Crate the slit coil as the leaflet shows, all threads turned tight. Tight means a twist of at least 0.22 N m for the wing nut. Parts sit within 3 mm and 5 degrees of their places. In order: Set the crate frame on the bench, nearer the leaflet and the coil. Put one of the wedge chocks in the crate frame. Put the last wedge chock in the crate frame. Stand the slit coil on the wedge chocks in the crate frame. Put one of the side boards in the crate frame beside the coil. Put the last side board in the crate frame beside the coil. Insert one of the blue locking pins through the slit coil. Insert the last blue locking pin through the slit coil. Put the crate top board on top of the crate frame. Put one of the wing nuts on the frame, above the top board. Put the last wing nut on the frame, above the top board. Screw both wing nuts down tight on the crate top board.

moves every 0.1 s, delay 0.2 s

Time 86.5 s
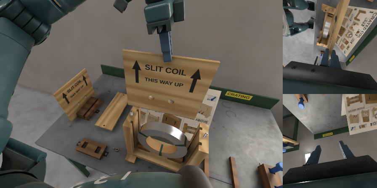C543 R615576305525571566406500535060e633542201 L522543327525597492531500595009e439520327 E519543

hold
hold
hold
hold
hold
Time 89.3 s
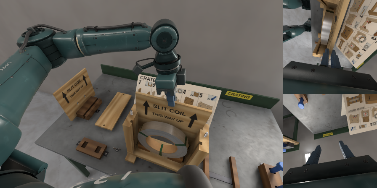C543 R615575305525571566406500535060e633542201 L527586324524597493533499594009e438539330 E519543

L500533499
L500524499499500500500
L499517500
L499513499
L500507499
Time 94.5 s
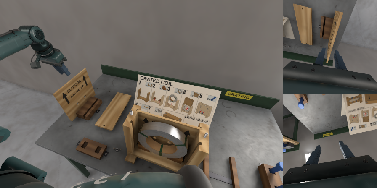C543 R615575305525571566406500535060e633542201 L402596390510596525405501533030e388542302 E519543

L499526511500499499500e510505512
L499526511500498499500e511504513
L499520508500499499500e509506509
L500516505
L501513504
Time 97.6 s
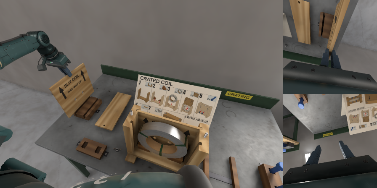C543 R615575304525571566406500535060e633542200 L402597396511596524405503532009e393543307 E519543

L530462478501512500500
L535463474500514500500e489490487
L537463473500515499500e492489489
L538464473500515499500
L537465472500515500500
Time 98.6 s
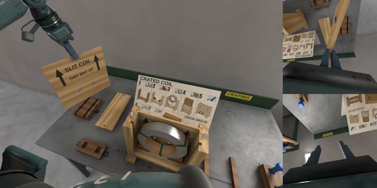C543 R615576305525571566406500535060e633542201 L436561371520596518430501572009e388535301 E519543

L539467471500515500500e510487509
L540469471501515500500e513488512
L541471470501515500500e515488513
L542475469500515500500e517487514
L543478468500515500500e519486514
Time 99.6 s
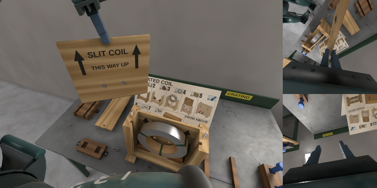C543 R615575305525571566406500535060e633542201 L481534338526596505480501598009e406520315 E519543

L546495467500516500500e534489514
L546501467500517500500e536491513
L545507468500518500500e537494512
L542515470500519500500e535499511
L538521474500518500500
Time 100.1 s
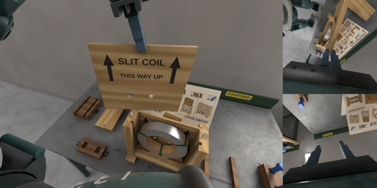C543 R615576305525571566406500535060e633542201 L509534319526596496515500599009e425515323 E519543

L529522481500514500500
L519517487500510500500
L509509494
L502502498500502500500
hold
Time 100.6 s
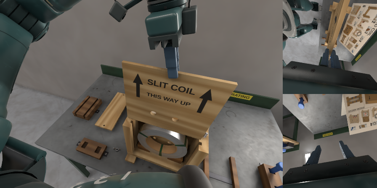C543 R615576305525571566406500535060e633542201 L520543311525597492533500594009e437518326 E519543

hold
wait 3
L501504499500499499500
L503509498
L502511498
L500510499
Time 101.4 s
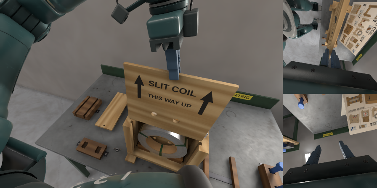C543 R615576305525571566406500535060e633542201 L520544311526596492533499594009e437519327 E519543

L500510500
L500509500
L500505500
L500501499500500499500
hold
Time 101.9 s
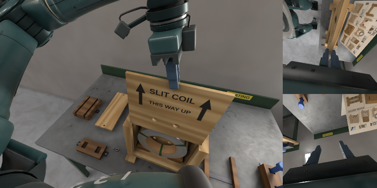C543 R615576304525571566406500535060e633542201 L521550311526596492533499594009e437521327 E519543

L499499500
L500501500
L500511500
L500524500e496508501
L500536500
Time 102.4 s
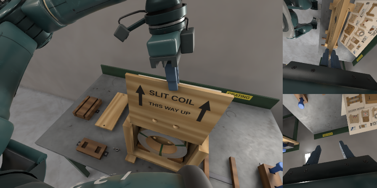C543 R615576305525571566406500535060e633542201 L521551310526596492533499594009e436523328 E519543

L500543500
L500547500
L500548499
L500547499
L500547500
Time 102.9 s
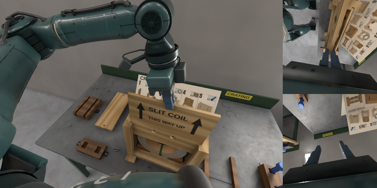C543 R615576304525571566406500535060e633542201 L521575311526596492533499594009e433534329 E519543

L499545500499500500500e499521499
L499542499e498518499
L500534499
L500524499
L500516499
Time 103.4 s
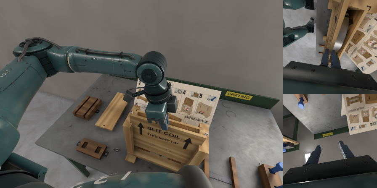C543 R615575304525571566406500535060e633542201 L521599311527596492533499594009e432545329 E519543

L500512500
L500507500
hold
hold
hold
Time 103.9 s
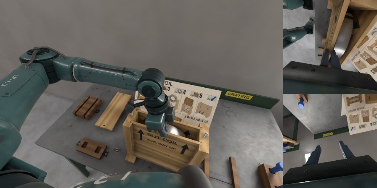C543 R615575305525571566406500535060e633542201 L521605311526596492533499594009e433548328 E519543

L500499499500500500515
hold
L499500500
hold
hold
hold
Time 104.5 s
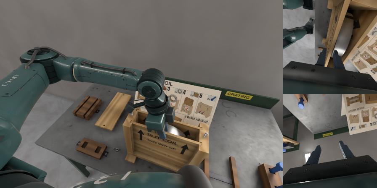C543 R615575305525571566406500535060e633542201 L521604311526596492533499594024e432548328 E519543

hold
R505509499497500501500 L501489500
R510520497493500503500 L501477501
R516531496488500504500 L495469505501498500500
R520539495485499505496 L487468511502494499500
R522544494483499506500 L474475520503489498500
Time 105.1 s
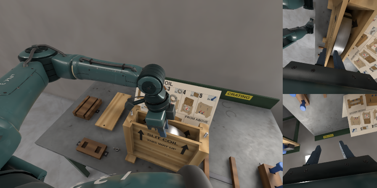C543 R617581304522576561406500535060e633543201 L521598311526596492533499595024e432544329 E519543

R523545493483499506500 L463484528504484498500e455489486
R524545493483499506500 L457489532505482497500e450491480
R524545493483499506496 L457489533506482497500
R524546493482499505500 L457489533506482498500
R524544494482500505500 L457489532505482498500
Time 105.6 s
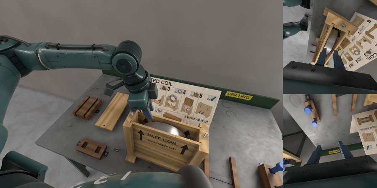C543 R630605300512593535406500533052e633549209 L504588324531595506508491599024e409539320 E519543

R522542494483500505500 L456489533505482497500
R520537494485499505500e497514526 L456489533506482497500
R516528494489499504500 L457489533506482497500
R512519496492500502500 L457489533505482498500
R506510498 L457490531505483498500
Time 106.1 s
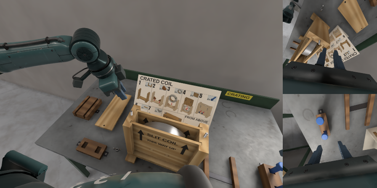C543 R642628297500600505405499531052e632557222 L478580343530591528471481594024e390539304 E519543

R502503500 L460490529505484498500
L468492523504487498500
L478494516503491499500
L489497509
L496499503501498500500
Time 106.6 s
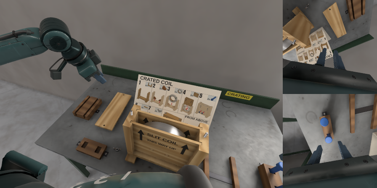C543 R643630296500600501405500532052e632559224 L460576356525588541448476582024e382539294 E519543

L500500500
hold
hold
hold
hold
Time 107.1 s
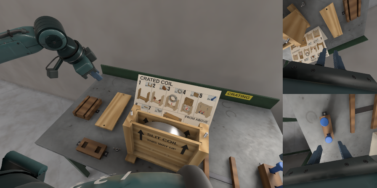C543 R643630296500600501405500532052e631558224 L458576357523587543446475580024e382539293 E519543

R501509499500500500497
R502519499499500500494
R502525498
R502524499
R501521499
R500516500
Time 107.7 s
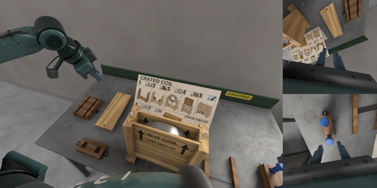C543 R644638295500600500405500532046e630562226 L458576357523587543446475580024e382539293 E519543

R500513500
R500511499
R500507500
hold
R500500500
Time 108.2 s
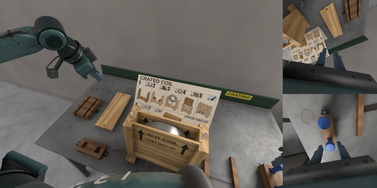C543 R645646295500600500405500532046e629565227 L458576357523587543446475580024e382539293 E519543

hold
R500500500500500500460
R500500500500500500460
R500500500500500500460
R500500500500500500464
hold
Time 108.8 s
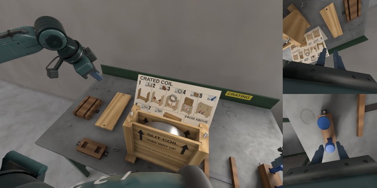C543 R644646295500600500405500532032e629565227 L458576357523587543446475580024e382539293 E519543

hold
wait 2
R500490500
R500480500
R501475500
R500473500
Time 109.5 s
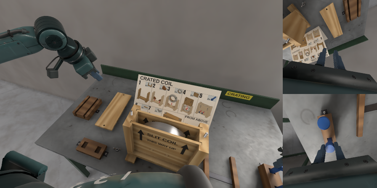C543 R645643295500600500405500532028e630563226 L458576357523587543446475580024e382539293 E519543

R498469499
R496464497
R490458494
R484455491e505480486
R485463491
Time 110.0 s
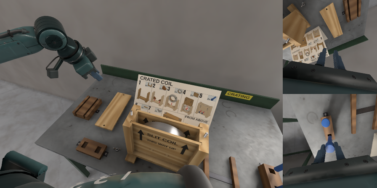C543 R643627294500600500405500532028e632557221 L458576357523587543446475580024e382539293 E519543

R489474494
R494487497
hold
hold
hold
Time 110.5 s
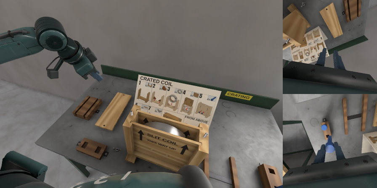C543 R637612291500600500405500532028e633552217 L458576357523587543446475580024e382539293 E519543

B497499502
B488497510
B475494520
B463490530
B452487539
B445485546
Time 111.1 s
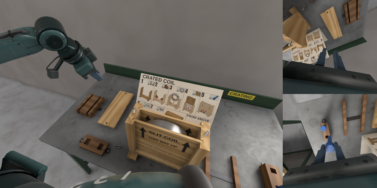C543 R637613291500600500405500532028e633552216 L458576357523587543446475580024e381539289 E519543

B440484549
B438483551
B439483550
B444484547
B451486541
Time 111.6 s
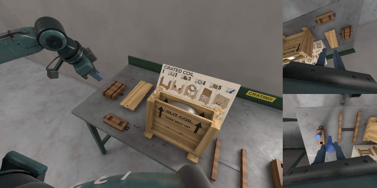C543 R637612291500600500405500532028e633552217 L458576357524587543446475580024e382539294 E519543

B460489534
B471492524
B484496513
hold
hold
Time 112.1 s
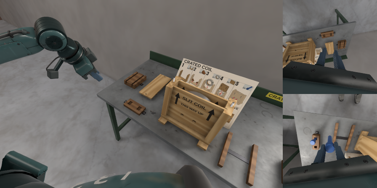C543 R637612292500600500405500532028e633552218 L458576357524587543446475580024e382539293 E519543

hold
hold
hold
hold
hold
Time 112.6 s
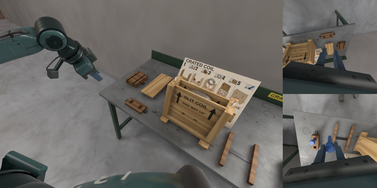C543 R637613291500600500405500532028e633552217 L458576357523587543446475580024e382539293 E519543

R492503502501498497500
R484507503502496493500
R474511506503493488500
R466514508505491485500
R460516510506490483500
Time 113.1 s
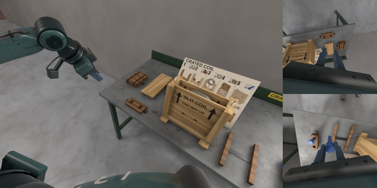C543 R633615292507600502404506528028e633553218 L458576357523587543446475580024e382539293 E519543

R457517510506489482500
R456517511505488481500
R455517511506488480500
R454516512506488480500
R454515512506488480500e478530540
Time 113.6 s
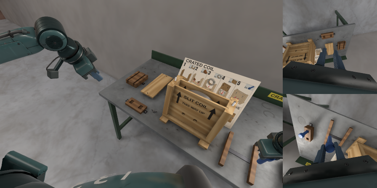C543 R611624298538591516408537510028e629564229 L458576357523587543446475580024e382539293 E519543

R455515512506488480500e472530542
R455515512507488480500e467531540
R454515512507489481500e461530539
R454514513506489481500
R457513512505489482500
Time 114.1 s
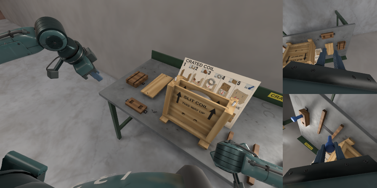C543 R586632304563569536427568498028e613580250 L458576357523587543446475580024e382539293 E519543

R461512511505490484500e459523521
R464511512506490483500e459532503
R462512516506488480500e454535497
R463512520506486478500e455524503
R472510525507486477500e463509512
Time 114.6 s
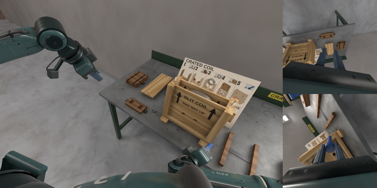C543 R565639310573541555454589494028e589596258 L458576357523587543446475580024e382539293 E519543

R484507528507487478500
R496503528505489482500
R502501524504491486500
R504500518503493490500
R504500511502496493500
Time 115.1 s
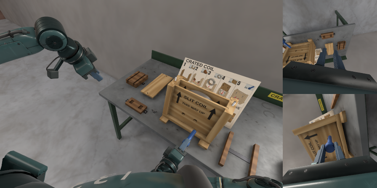C543 R555643324567507574492600498028e576598263 L458576357523587543446475580024e382539293 E519543

R502500505500498497500
hold
R500500500500500500500
hold
hold
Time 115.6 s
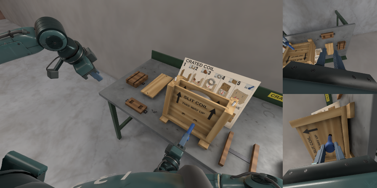C543 R556643328563500578501600500028e576597264 L458576357523587543446475580024e382539293 E519543

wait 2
R503501504
R505502509
R506502512
R505501511
R506500510
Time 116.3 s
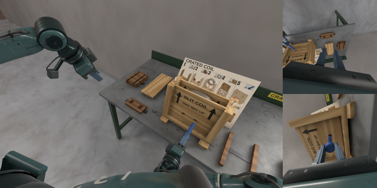C543 R557644331563499578501600500028e575597265 L458576357523587543446475580024e382539293 E519543

R506500509
R507500508
R506500507
R504500505
hold
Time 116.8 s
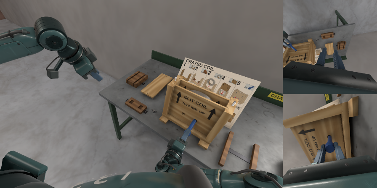C543 R561644336563499578501600500028e576596266 L458576357523587543446475580024e382539293 E519543

hold
hold
R506500507
R512500515
R516500519
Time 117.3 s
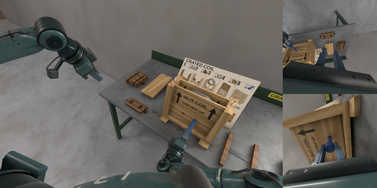C543 R562644337563499578501600500028e576596266 L458576357523587543446475580024e382539293 E519543

R516500519e500494507
R515500519
R513500517
R510501512
R507501509
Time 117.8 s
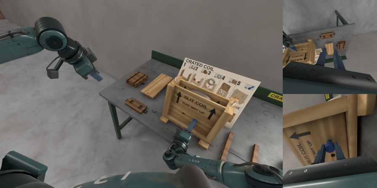C543 R570644347563499578501600500028e576593269 L458576357523587543446475580024e382539293 E519543

R506501507
R505501506
hold
R501501501
hold
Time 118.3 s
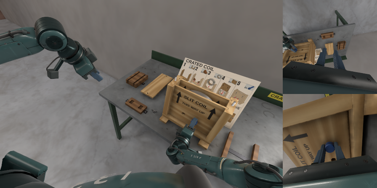C543 R573644351563499578501600501028e576593269 L458576357523587543446475580024e382539293 E519543

hold
R500501500500500500516
hold
hold
hold
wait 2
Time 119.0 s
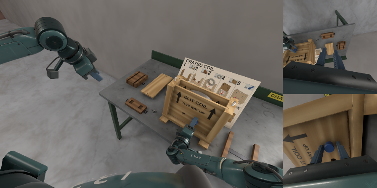C543 R573644351563499578501600501044e576593269 L458576357523587543446475580024e382539293 E519543

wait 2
R494499492
R486499482
R479500473
R477501468499501502500e503504494
R483502463494503508500
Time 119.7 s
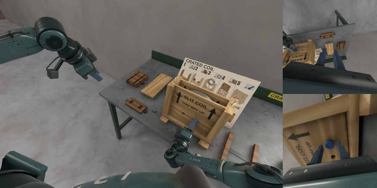C543 R568644344563499578501600500044e577594267 L458576357523587543446475580024e382539293 E519543

R493501460490505514500
R511500459486506518500
R527498462485506520503
R540496470486506519500e554480477
R546496476488506517500e552475475
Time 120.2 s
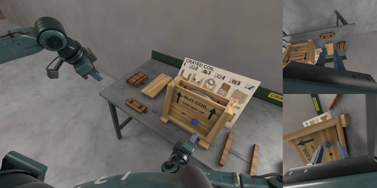C543 R570644322565535568471594480047e593592260 L458576357524587543446475580024e382539293 E519543

R549495481489505516500e549473471
R550495483489505515500e545471468
R550495484489505514500e539469467
R549495485489504514500e534467466
R549495485490504514503e530466465
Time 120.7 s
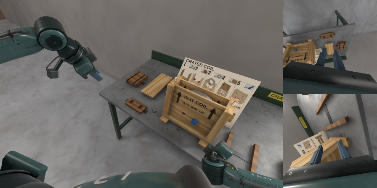C543 R594641313557562553446578468047e618577244 L458576357523587543446475580024e382539293 E519543

R549494484490504514500e524467466
R549494484490505513500e520468466
R549494484489505513500
R548494485489504514500
R548494485490504514500
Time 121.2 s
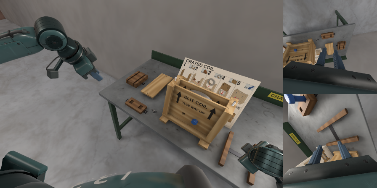C543 R620638304542583535426554460050e631561227 L458576357523587543446475580024e382539293 E519543

R548494484490504513500
R548494484489504513500
R549493484489505514500
R548493484489505514500
R546493484490504513500
